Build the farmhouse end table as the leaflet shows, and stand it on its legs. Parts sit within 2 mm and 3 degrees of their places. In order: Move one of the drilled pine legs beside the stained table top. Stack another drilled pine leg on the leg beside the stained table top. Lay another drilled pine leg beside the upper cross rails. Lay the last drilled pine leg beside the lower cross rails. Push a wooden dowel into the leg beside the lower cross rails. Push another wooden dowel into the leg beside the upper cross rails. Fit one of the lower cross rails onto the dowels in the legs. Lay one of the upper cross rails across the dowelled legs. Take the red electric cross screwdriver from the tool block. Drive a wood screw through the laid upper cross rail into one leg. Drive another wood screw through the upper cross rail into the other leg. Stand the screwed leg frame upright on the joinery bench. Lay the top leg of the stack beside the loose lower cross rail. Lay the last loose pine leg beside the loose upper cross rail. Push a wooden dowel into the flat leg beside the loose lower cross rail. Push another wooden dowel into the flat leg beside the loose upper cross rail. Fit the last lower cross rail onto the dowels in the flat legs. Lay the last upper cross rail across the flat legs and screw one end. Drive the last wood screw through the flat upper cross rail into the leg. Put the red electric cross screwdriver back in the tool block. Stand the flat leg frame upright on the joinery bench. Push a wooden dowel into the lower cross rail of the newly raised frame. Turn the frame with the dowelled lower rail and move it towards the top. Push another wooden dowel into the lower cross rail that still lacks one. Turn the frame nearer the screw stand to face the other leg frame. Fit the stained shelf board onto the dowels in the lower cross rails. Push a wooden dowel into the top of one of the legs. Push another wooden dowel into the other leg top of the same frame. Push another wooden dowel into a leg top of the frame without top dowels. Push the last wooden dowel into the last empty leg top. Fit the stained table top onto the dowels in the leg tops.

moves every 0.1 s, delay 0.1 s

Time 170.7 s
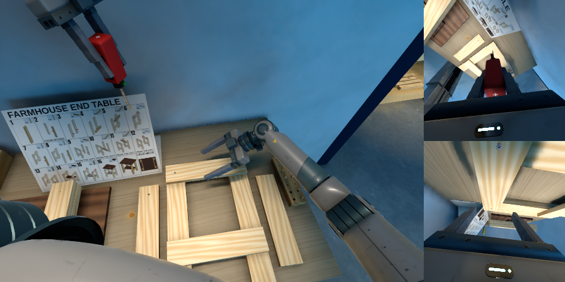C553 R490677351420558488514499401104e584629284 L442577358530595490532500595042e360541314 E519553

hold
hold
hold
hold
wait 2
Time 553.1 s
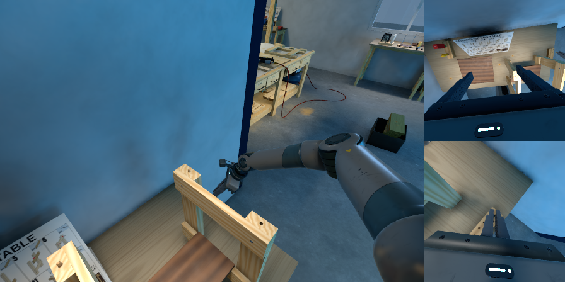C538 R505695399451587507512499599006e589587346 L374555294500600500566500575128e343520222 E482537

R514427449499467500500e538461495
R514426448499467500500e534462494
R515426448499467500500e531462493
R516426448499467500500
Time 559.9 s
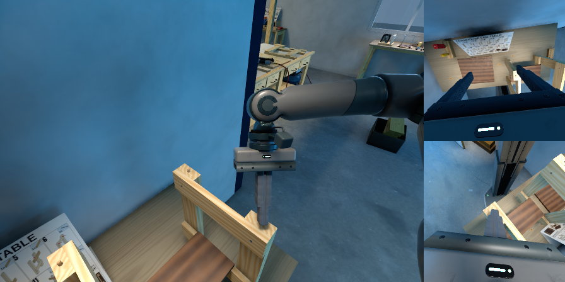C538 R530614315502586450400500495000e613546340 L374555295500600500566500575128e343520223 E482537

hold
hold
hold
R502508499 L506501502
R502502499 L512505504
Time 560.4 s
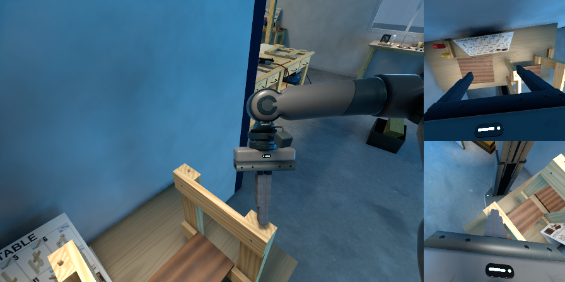C538 R530614315502586449400500495000e613546340 L374555295500600500566500575128e343520224 E482537

R501491499 L523512508
R501479499 L534518512
R501469498e500482497 L547526515e506493525
R502465497 L557532517e509490533
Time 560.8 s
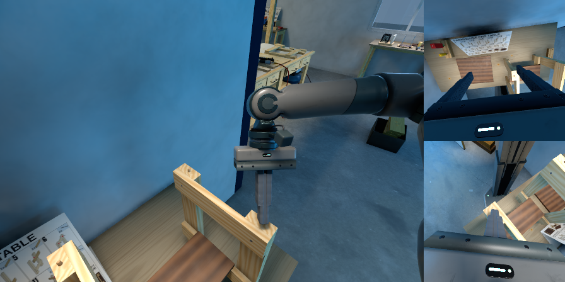C538 R530611315502586450400500495000e613544338 L380559297500600500566501575128e344519227 E482537

R502470497 L564537518e512490541
R501477498 L567539521e516490548
R501486499 L568541523e519492553
L568541524e523493557
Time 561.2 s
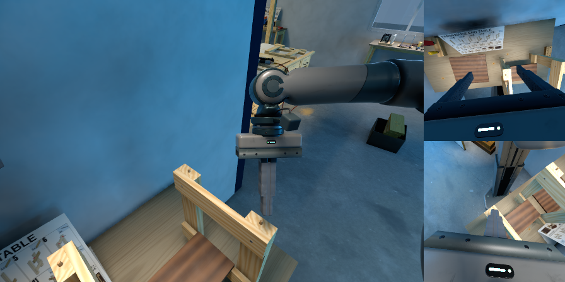C538 R531602314502587450400500495000e613540338 L399570303499600500566501575128e348516241 E482537

L569542524e526495560
L569541523e530497562
L569541522e534499564
R500499498 L569541522e538502565
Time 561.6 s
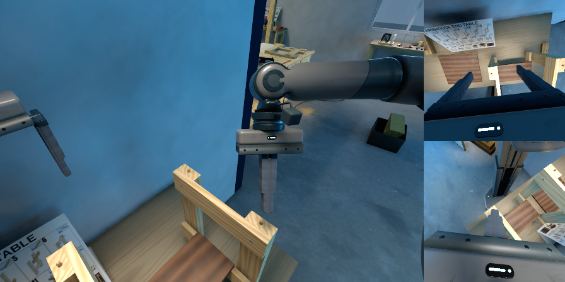C538 R531601314502587450400500495000e613539337 L420583311499600499566501575128e357514259 E482537

L569541522e542505565
L567540522e545508563
L561537520e543510556
L552532517e539511547
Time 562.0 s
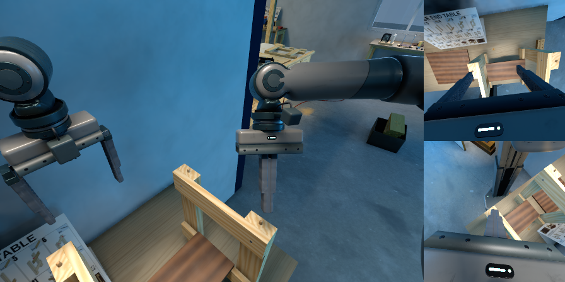C538 R530601314502587450400500495000e613539337 L440596318499600499566501575128e370515278 E482537

L539524512e529509534
L526516508
L515508504
hold
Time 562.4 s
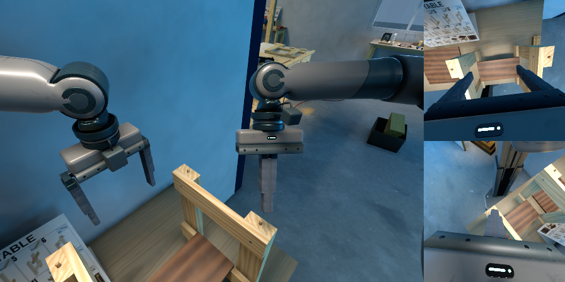C538 R530601314502587450400500495000e613539337 L452603322499600499566501575128e378517287 E482537

hold
hold
hold
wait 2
R499500498
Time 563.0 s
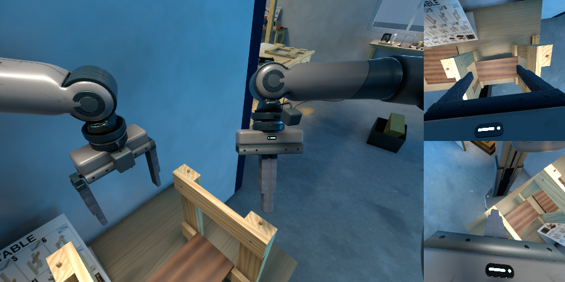C538 R530601314502587450400500495000e613539337 L454604323500600500566500575128e379517288 E482537

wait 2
B499501500
B496504501
B492510503
B487516505
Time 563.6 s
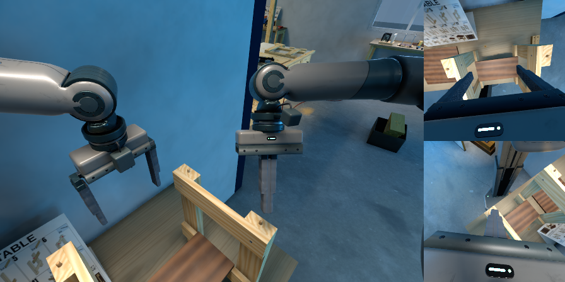C538 R530602314502587450400500495000e612539336 L454604322500600500566501575128e377517286 E482537

B482521506
B477525507
B473530509
B469534510
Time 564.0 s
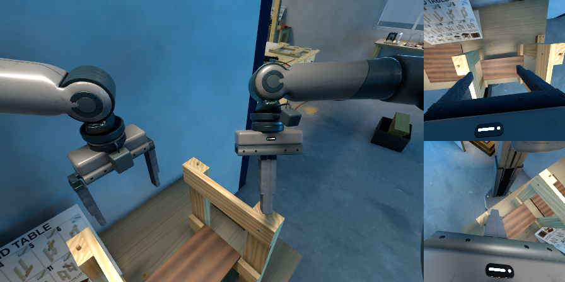C538 R530601313502587450400500495000e611539335 L453604322500600500566500575128e377517284 E482537

B466538511
B463542512
R498499498 B459546513
B456549514
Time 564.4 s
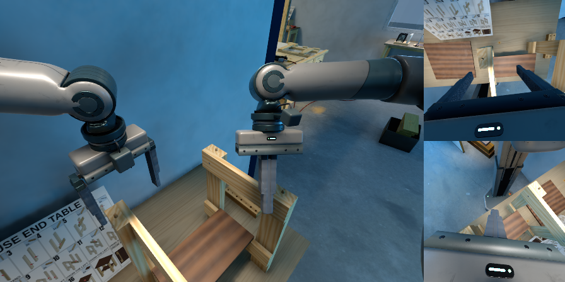C538 R530601314502587450400500495000e610539334 L453604322500600500566501575128e376517283 E482537

B454551515
B453553516
B451554516
B450555516
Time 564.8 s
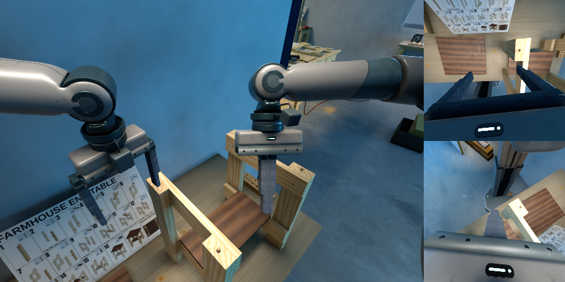C538 R530601314502587450400500495000e610539335 L454604322500600500566500575128e376517283 E482537

B449556517
B449556517
B450556517
B451555516
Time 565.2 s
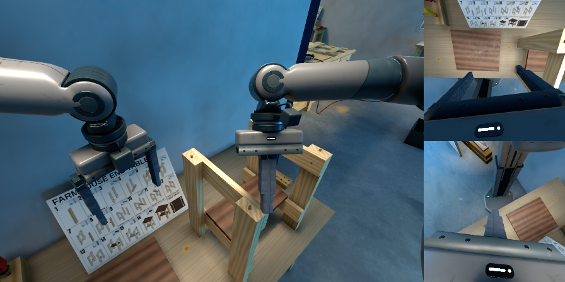C538 R530601314502587450400500495000e610539335 L454604323500600500566500575128e376517283 E482537

B452554516
B453552515
B455550514
B458547513
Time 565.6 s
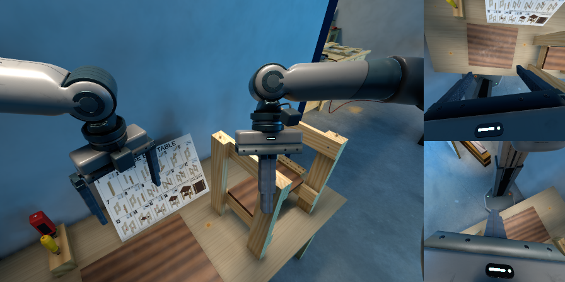C538 R530601314502587450400500495000e611539335 L454604323500600500566500575128e377518284 E482537

B461544513
B464540512
B468536511
B472532509
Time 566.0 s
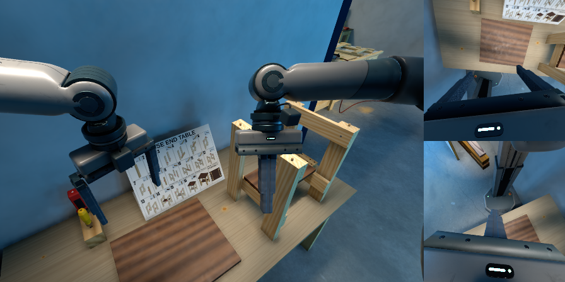C538 R530601314502587450400500495000e612539337 L454604323500600500566500575128e378518286 E482537

B476527508
B480523507
B484518506
B489513503
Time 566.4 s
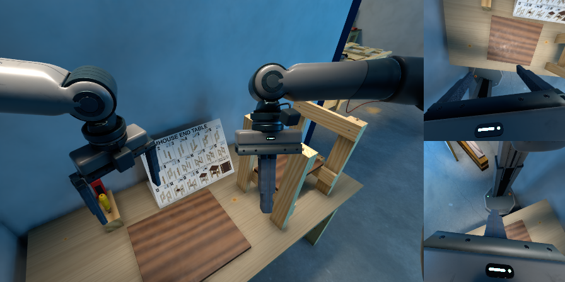C538 R530601314502587450400500495000e612539337 L454604323500600500566500575128e378518287 E482537

B493507502
hold
hold
hold
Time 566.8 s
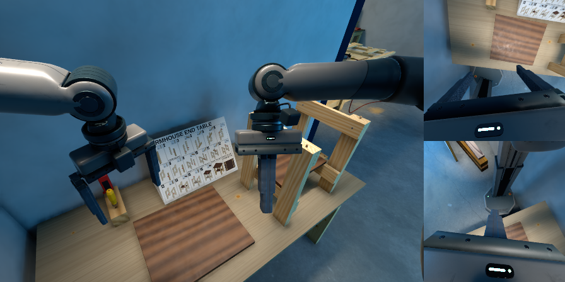C538 R530601314502587450400500495000e613539338 L454604323500600500566500575128e379518288 E482537

hold
hold
hold
hold
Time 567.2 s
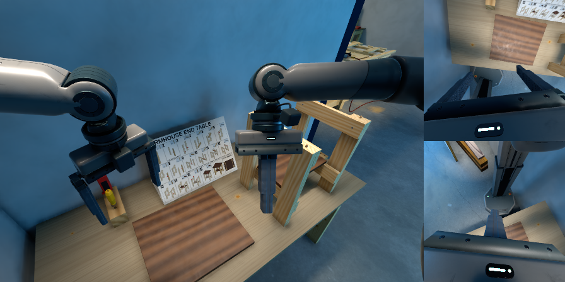C538 R530601314502587450400500495000e613539337 L454604322500600500566500575128e379517287 E482537

hold
hold
R499504503501499500540 L499506501
R498511507501499501540 L498513502501501499500
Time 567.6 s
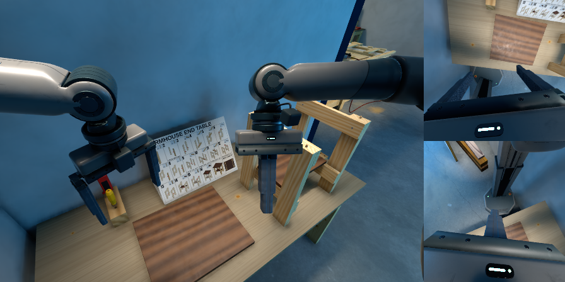C538 R530601314502587450400500495000e613539337 L454604323500600500566500575128e379518288 E482537

R496523515503497502540 L496529506501502499500
R493535525504496503540 L493543510502504498500
R491548535506494505540 L491561514502505497500e492542511
R489559544507493506540 L490573518503506496500e491551511
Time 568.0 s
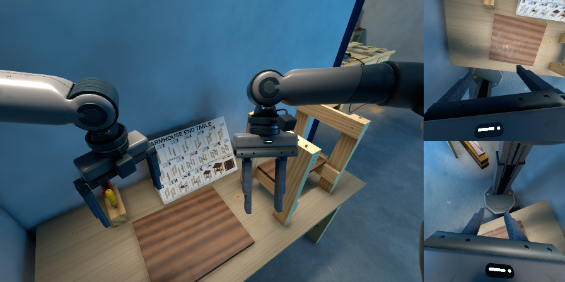C538 R529609320502588452400498492083e611544340 L453613325501600501568499573128e377526290 E482537

R489566549509492506540 L489581519503506496500e493555511
R489569551509492506516 L489584520504507496500
R489570551510492507500e483532511 L489585519504507496500
R488570551510492507500 L489586520504507496500
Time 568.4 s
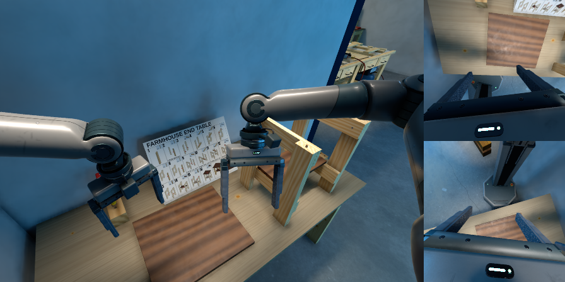C538 R526629334500591459402492484128e607554342 L450638331505600503573494568128e375543293 E482537

R488571551510491507500 L489586520504507496500
R488571552510491507500 L489586520504507496500e502563503
R488571553510492507500 L489586520505507496500e505561502
R488571553510492507500e475535508 L489586521505506496500e507559501
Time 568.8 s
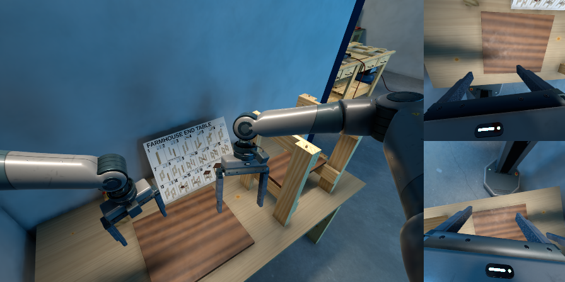C538 R522651350496594467404487474128e601565345 L446665338510599506577489562128e375562294 E482537

R488570553510492507500e472536508 L489586521505506496500
R488570553510491507500e469538507 L489584520504506497500
R487570553510491507500e469540504 L489578519504506497500
R487570553510492507500e465542503 L491569516504506497500
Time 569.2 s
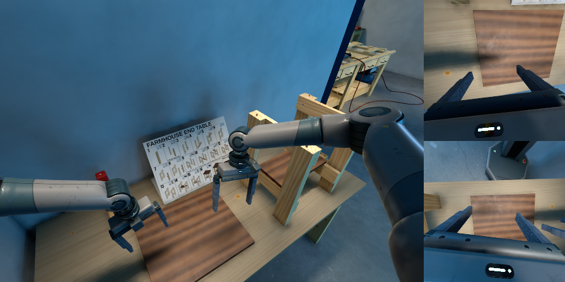C538 R518673367491596475408482464128e593576347 L443691345515599508581483556128e378580294 E482537

R487569553511492507500 L493558512
R488568551510492507500 L495549508
R489562547510493506500 L498538505
R490556541508494505500 L499528502
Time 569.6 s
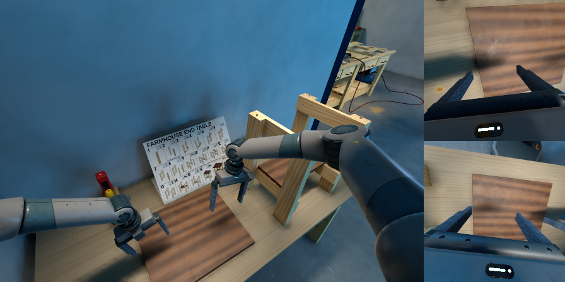C538 R515695383486597482413479454128e581590347 L441710348517598510583480552128e383592293 E482537

R492548531507496504500 L500516501501500500500
R494542520505497503500 L500508499
R497534510
R498526504
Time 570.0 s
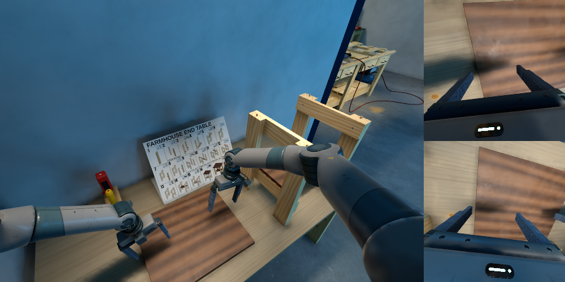C538 R512711392483598487417479449128e571601345 L441716349518598511583479552128e385596293 E482537

R499516501
hold
hold
hold
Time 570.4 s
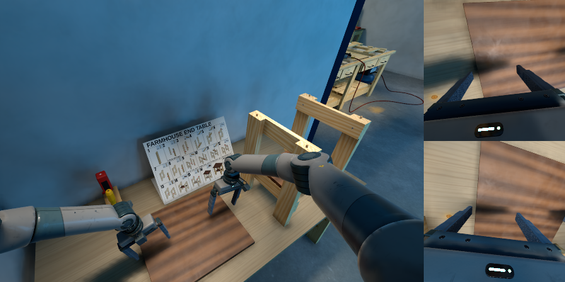C538 R512716393482598488417479448128e569604344 L441716349517598511583479552128e385596293 E482537

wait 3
R500498499
R500497499
hold
hold
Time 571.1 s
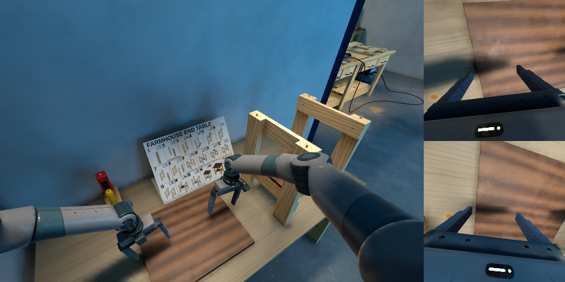C538 R512716393482598489417479448128e569604344 L441716349518598511583479552128e385596293 E482537

hold
hold
R501504499 L500504500500501500500
R501510499501501500500e488507499 L501510501
R501519498 L502519502
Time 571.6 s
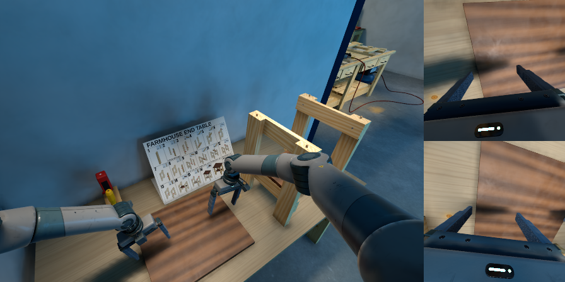C538 R512717393482598489417479448128e568605344 L441717349518598511583479552128e385597293 E482537

R501525498 L502525503500501500500
R500528497500501500500 L502528503
R499526497 L503527502501501500500
R495518495499501501500 L505519503502501499500
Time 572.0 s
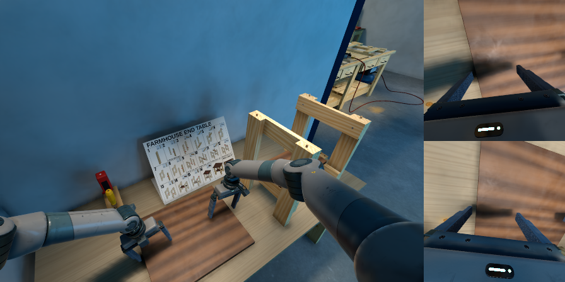C538 R512725393482598489416479449128e562610341 L442725351518598510584479551128e390603293 E482537

R492509493499500502500 L508510504502500498500
R489502492499500503500 L511502506502500497500
R489498492499500503500 L512498506502500496500
R490497492499500503500 L513497506e506503501
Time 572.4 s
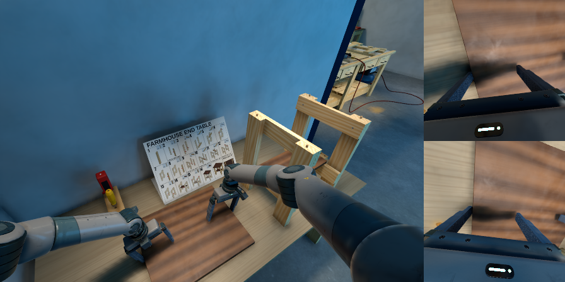C538 R511728392480597488417477450128e560613340 L443728352519598511583478550128e392606293 E482537

R488497491498500503500 L514497507503500496500e506503502
hold
R487497491 L514496507
hold
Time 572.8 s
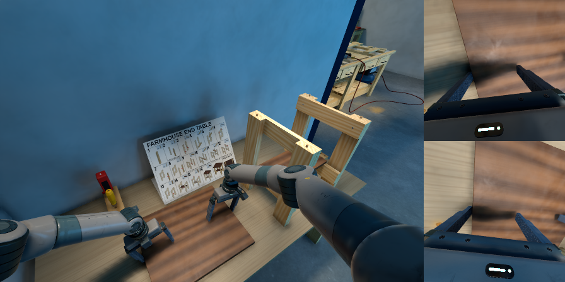C538 R510728392480597488417477450128e561612340 L443728352518598510583479551128e393605293 E482537

hold
R489496488498499504500 L517496502
R492496485497498504500 L521495496504499495500
R495496479497496504500 L528495486504497494500
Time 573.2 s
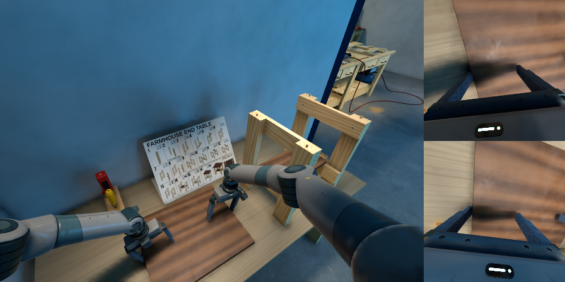C538 R511728392480597489417477449128e562612340 L444728351518598511584479551128e393605293 E482537

R499496473497494503500 L534495475504494494500
R501496467497492503500 L539494467504492494500
R502495464497491503500e521496499 L542493463503491494500
R502494464497491504500e520496499 L544494460502490494500
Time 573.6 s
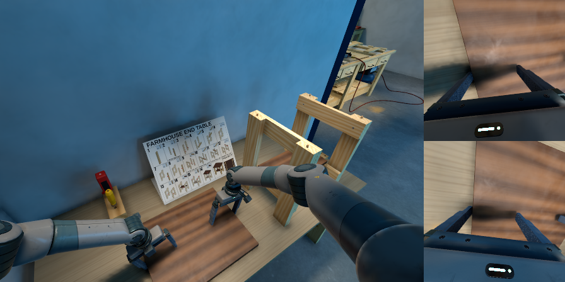C538 R515728386481597487420477445128e570611339 L450728342517598513581479555128e390605291 E482537

R501494464498491504500 L543493461502490494500
R501494464497490504500 L542493463503490494500
R501494464497490503500 L542493464503490494500
R501494464497490503500 L542493464503490494500
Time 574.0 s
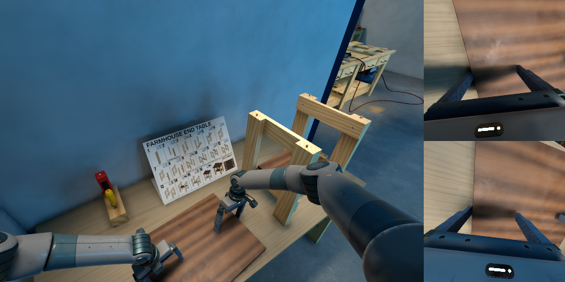C538 R519728378482597485425477438128e578609339 L458729328515598515576479562128e388610287 E482537

R501494463497490503500 L542493464503490494500
R501495462497490503500 L542493464503490494500
R501495461497490503500 L542493465503491495500
R502495461497491503500e515498497 L542493466503490495500
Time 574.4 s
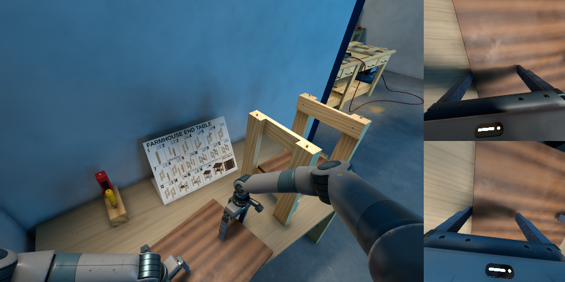C538 R523728370484597484431477431128e585607338 L467729315514598516570479568128e389618282 E482537

R502495461497491503500e515497497 L541493466503490495500
R502495461497491503500e514497497 L541492468504490495500
R501496460497491503500 L541492467504491495500
R502496460496491503500 L539492470504491495500e516525484
